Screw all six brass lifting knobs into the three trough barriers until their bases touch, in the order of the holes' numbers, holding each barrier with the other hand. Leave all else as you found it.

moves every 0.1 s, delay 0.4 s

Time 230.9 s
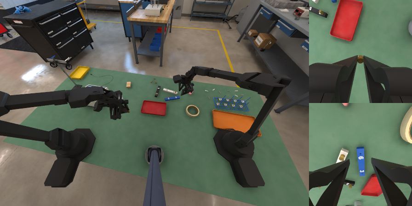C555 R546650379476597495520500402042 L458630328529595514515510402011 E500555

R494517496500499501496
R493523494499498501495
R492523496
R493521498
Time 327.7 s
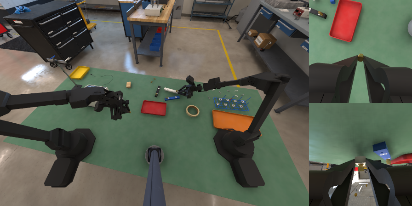C555 R543656388423558527467499406019 L459630327529595514514510402011 E500555

R462476433502483501500
R465484432502483501500
R468491431503483501500
R472501430502483501500
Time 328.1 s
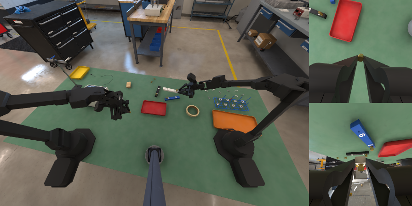C555 R538644376421558519476500403019 L459630327529595514514510402011 E500555

R477512430501483501500
R483521435500484501500
R488528444500487501500
R493535460499491501500
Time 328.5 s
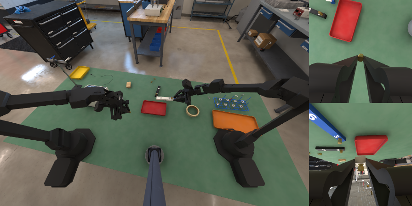C555 R527641355419559504495501400019 L459630327529595514514510402011 E500555

R495536475499495501500
R497530488
R498523495
R498515498499500502500
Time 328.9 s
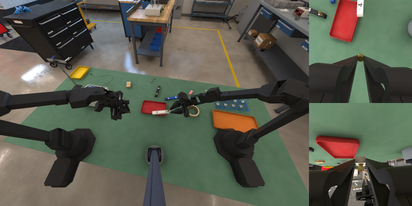C555 R521648334420559490514502401019 L459630327529595514514510402011 E500555

R498509498
hold
R499501499
hold
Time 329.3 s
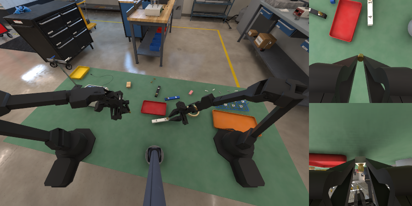C555 R521659328421559486518501402019 L459630327529595514514510402011 E500555

hold
L510493501501500499500
L520493502500501501500
L534497504498502504500
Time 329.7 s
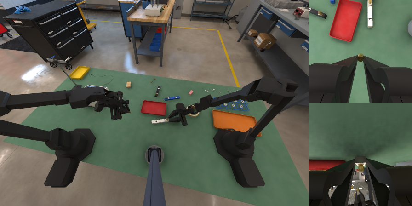C555 R520661328420558486518501402019 L459630327529595514514510402011 E500555

L546501505497504506500
L554507505496504508500
L559513502495504510500
L560519499495505511500
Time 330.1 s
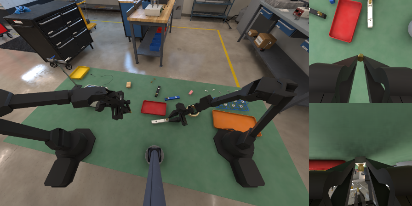C555 R520661328419557486518501402019 L461630328527595513514510401011 E500555

L558523495495505511500
L553525493495504510500
L547524492496504509500
L538520492497503507500
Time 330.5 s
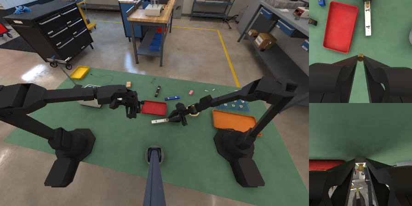C555 R520661328419557486518501402019 L476635329516598507509506401011 E500555

L528514494498502504500
L519505496
L512498498500500499500
hold
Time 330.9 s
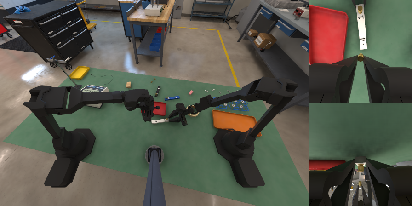C555 R520661328419557486518501402019 L491645327502600501504501400011 E500555

hold
L505489499502499497500
L504487500503499496500
L503490500505498495500
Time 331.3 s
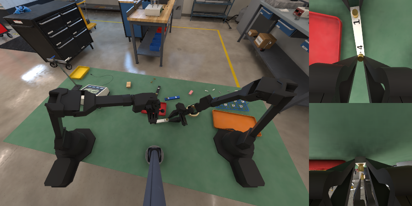C555 R520661328419557486518501402019 L495650326498600499503499400011 E500555

L502493500505497495500
L502492500506497495500
L503491500505497495500
hold
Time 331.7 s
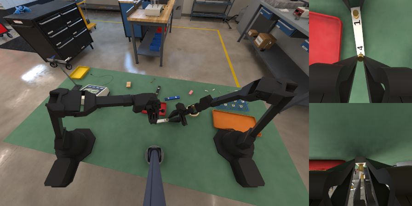C555 R520661328419557486518501402019 L495650326498600500504500400011 E500555

L503486499
hold
hold
L503491499501500498500
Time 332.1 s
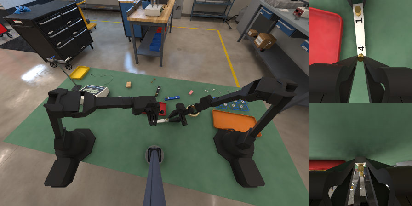C555 R520661328419557486518501402019 L495653326499600504508504400011 E500555

L503498500500500499500
L503502499
L503504499500500500500
L503503499
L503501499500500500500
hold
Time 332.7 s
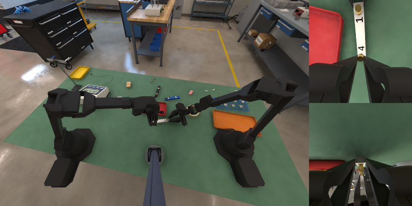C555 R520661328419557486518501402019 L494654326499600505508505400011 E500555

hold
hold
L504496500499524499500
L504495501497549499500
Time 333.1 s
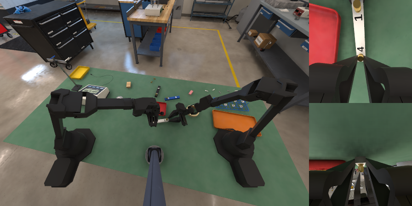C555 R520661328419557486518501402019 L494656326498600504508504400011 E500555

L504495501496568500500
L504494502496573500500
L505493502496575500500
L505492501497575501500
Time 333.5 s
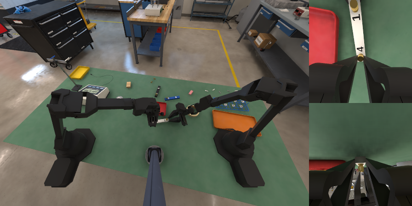C555 R520661328419557486518501402019 L494657326498600504495504400011 E500555

L505492501497575500500
L505492501498575499500
L504492501498576499500
L504492501498576498500
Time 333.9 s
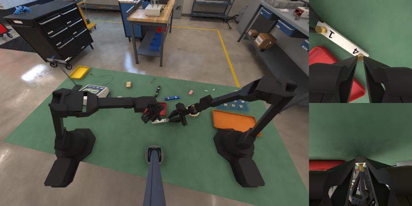C555 R520661328419557486518501402019 L495657327498600500421499438011 E500555

L504492501498576498500
L504492500499572498500
L504492501499551499500
L503492501500528499500
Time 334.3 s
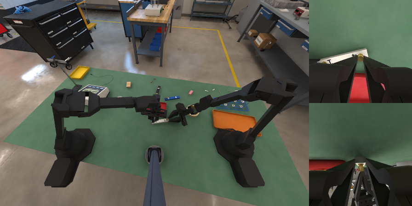C555 R520661328419557486518501402019 L495657327497600499402497521011 E500555

hold
hold
L503492501500523498500
L503492501500545498500
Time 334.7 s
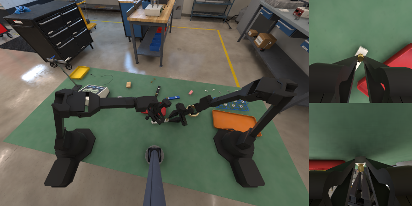C555 R520661328419557486518501402019 L495657326497600499442499581011 E500555

L503492500499561498500
L502492500499566498500
L502492500499567498500
L502492500499568498500
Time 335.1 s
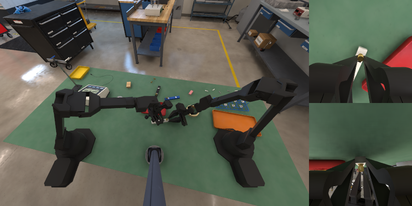C555 R520661328419557486518501402019 L495657326497600499456499590011 E500555

L502492500499568498500
L502492500499568498500
L502492501499568498500
L502492501499568497500
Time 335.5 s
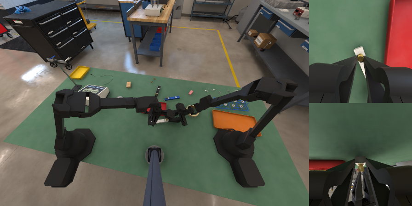C555 R520661328419557486518501402019 L495657326496600499530502595011 E500555

L502492501499568497500
L501492502499568497500
L502492502499568497500
L502492502499568497500
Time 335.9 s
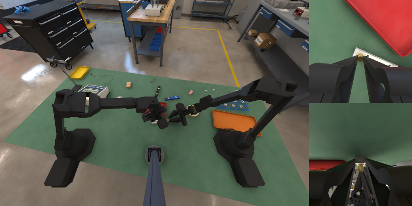C555 R520661328419557486518501402019 L495657325496600499589504546011 E500555

L502492503499568497500
L502492503499564497510
L503492503499546497500
L503491502500525497500
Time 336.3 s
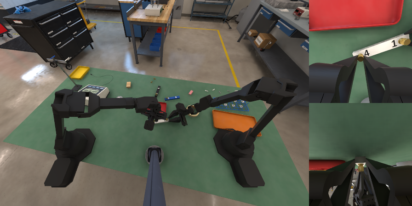C555 R520661328419557486518501402019 L495657325495600499595504469011 E500555

L502491502
L502491502501498497500
L502491502501476498500
L503491503502451498500
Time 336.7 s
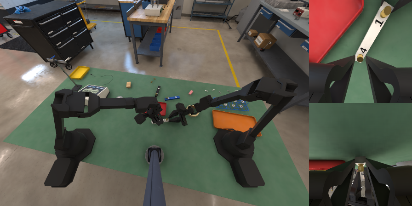C555 R520661328419557486518501402019 L495657326496600499556502417021 E500555

L503491503503433498500
L504491503503426498500
L504491503503423498500
L504491503503423498500
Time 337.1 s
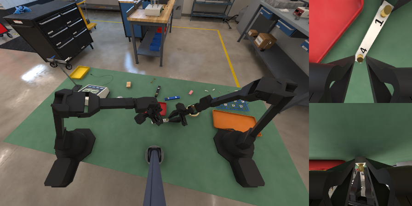C555 R520661328419557486518501402019 L495657326496600499564502423021 E500555

L504492503503422498500
L504492504503423498500
L504492504503422498500
L504493504503422498500
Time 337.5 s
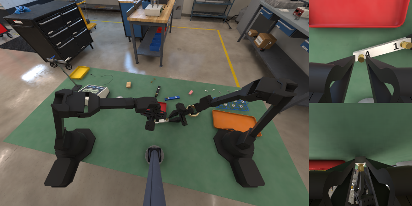C555 R520661328419557486518501402019 L494657326496600499600504497021 E500555

L505493504503422498500
L505493504503423498500
L505493503503423498500
L505492503503423498500
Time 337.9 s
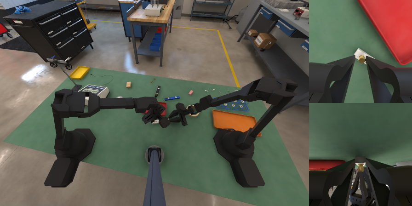C555 R520661328419557486518501402019 L494657326496600499565503576021 E500555

L505492503503423498500
L505492503503423498500
L505492504503422498500
L505491504503423498500
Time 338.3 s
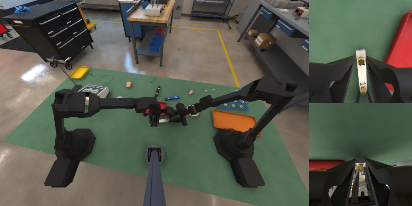C555 R520661328419557486518501402019 L494658326496600499481500598021 E500555

L505491504503423498500
L505491504503423498500
L505491504504423498500
L505491504504422498500
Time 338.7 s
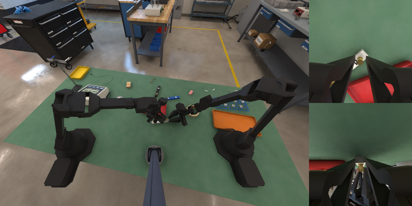C555 R520661328419557486518501402019 L494658326495600499411496546021 E500555

L505491503504422497500
L506491503504423497500
L506491503503423497500
L504491502503427498500
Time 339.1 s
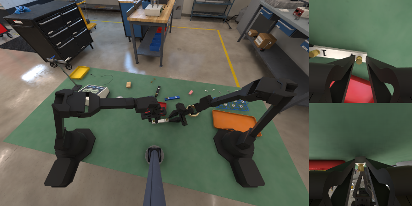C555 R520661328419557486518501402019 L494658326495600499408495460021 E500555

L504491502502448498500
L504491502502471498500
hold
hold
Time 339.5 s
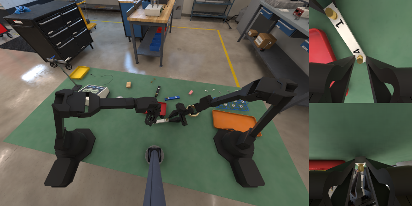C555 R520661328419557486518501402019 L495658326496600499474498403021 E500555

L505491502501499498479
hold
L505491502
L505491502501500497500
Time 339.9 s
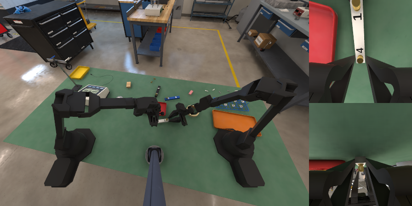C555 R520661328419557486518501402019 L495658326496600499509500400021 E500555

L505491502501504497500
L505491502500525497500
L505491502499549497500
L505491502498567497500
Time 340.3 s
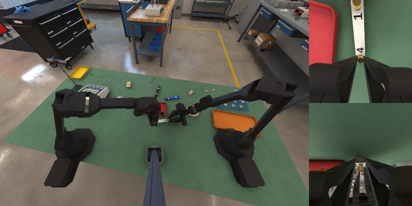C555 R520661328419557485518501402019 L495658326496600499509500400011 E500555

L505491502498574497500
L505492501498575497500
L505492501498576497500
L504492501498576497500
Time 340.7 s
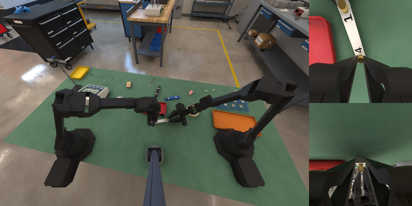C555 R520661328419557485518501402019 L495658326496600499476498403010 E500555

L504492501498576498500
L504492501498576498500
L503492500498576498500
L503492501498577498500
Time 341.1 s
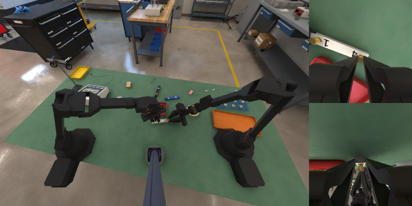C555 R520661327419557485518501402019 L495658326496600500410496458011 E500555

L503492501498577498500
L502492501499577498500
L502492502499577498500
L502492502499576498500
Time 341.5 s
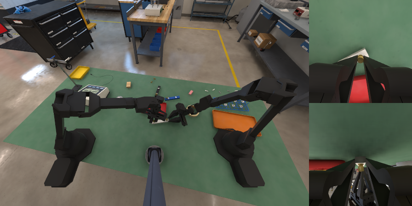C555 R520661327419557485518501402019 L495658326497600499410497544011 E500555

L502492503499577498500
L502492503499577498500
L502492503499577498500
L502492503499576498500
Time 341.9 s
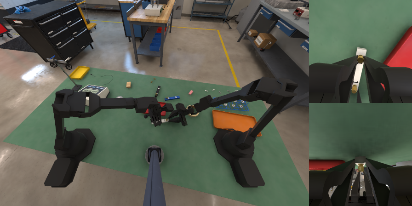C555 R520661327419557485518501402019 L495658326497600499478500598011 E500555

L502492503499577498500
L502492503499577498500
L503492503499577498500
L503492503499577498500
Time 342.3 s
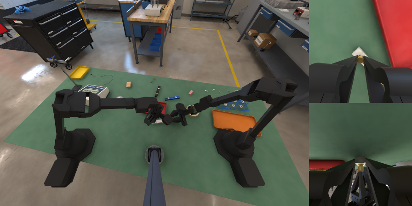C555 R520661327419557485518501402019 L495658326497600499563503578011 E500555

L503492503499577497500
L504492503499577497500
L504492503499573497510
L504492502500552497500
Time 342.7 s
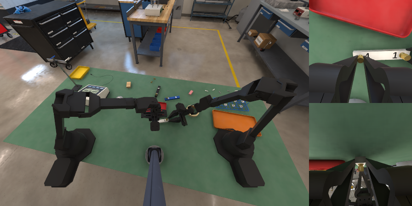C555 R520661327419557485518501402019 L495658326496600499600504500011 E500555

hold
L503492502501510498500
L502492501501499498500
L502492501501477498500
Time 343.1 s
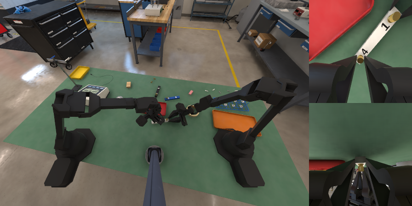C555 R520661327419557485518501402019 L495658326496600499564502423019 E500555

L502492501502452498500
L502492502502433498500
L502492502503425498500
L502492502503423499500
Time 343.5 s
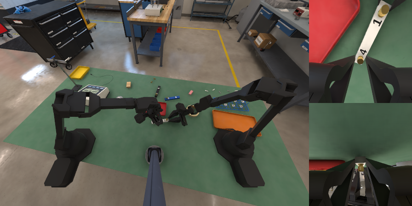C555 R520661327419557485518501402019 L495658326496600500554502416021 E500555

L502492502503423499500
L502492501503423499500
L504492502503423498500
L504492502503423498500
